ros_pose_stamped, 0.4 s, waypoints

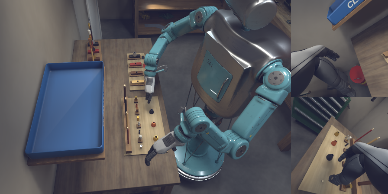R 367 -180 78, 0 0 -100, 56 83 0, 32, tips 15 14 125, 15 79 126, 6 43 74. L 537 247 293, 0 0 -100, -100 0 0, 96, tips 15 12 123, 21 -106 124, 4 -106 125. Base. Camera 782 552 1104, -30 -56 -77, -90 43 4
right_pose: {position: {x: 0.3666, y: -0.1802, z: 0.0780}, orientation: {x: 0.296, y: 0.955, z: 0.000, w: 0.002}}
right_gripper: {position: 0.0322}
right_thumb: {thumb_x: 0.0151, thumb_y: 0.0142, thumb_z: 0.1246}
right_index: {index_x: 0.0152, index_y: 0.0794, index_z: 0.1257}
right_middle: {middle_x: 0.0061, middle_y: 0.0434, middle_z: 0.0743}
left_pose: {position: {x: 0.5367, y: 0.2467, z: 0.2934}, orientation: {x: -0.707, y: 0.707, z: 0.002, w: 0.000}}
left_gripper: {position: 0.0960}
left_thumb: {thumb_x: 0.0152, thumb_y: 0.0120, thumb_z: 0.1231}
left_index: {index_x: 0.0212, index_y: -0.1057, index_z: 0.1242}
left_middle: {middle_x: 0.0041, middle_y: -0.1062, middle_z: 0.1253}
base: {forward: 0.0000, left: 0.0000, turn_left: 0.000}

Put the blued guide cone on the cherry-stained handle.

right_pose: {position: {x: 0.3783, y: -0.1225, z: 0.0548}, orientation: {x: 0.291, y: 0.957, z: -0.001, w: 0.001}}
right_gripper: {position: 0.0319}
right_thumb: {thumb_x: 0.0152, thumb_y: 0.0143, thumb_z: 0.1246}
right_middle: {middle_x: 0.0061, middle_y: 0.0433, middle_z: 0.0740}
left_pose: {position: {x: 0.5366, y: 0.2469, z: 0.2931}, orientation: {x: -0.707, y: 0.707, z: 0.002, w: 0.000}}
base: {forward: -0.0002, left: -0.0001, turn_left: 0.000}
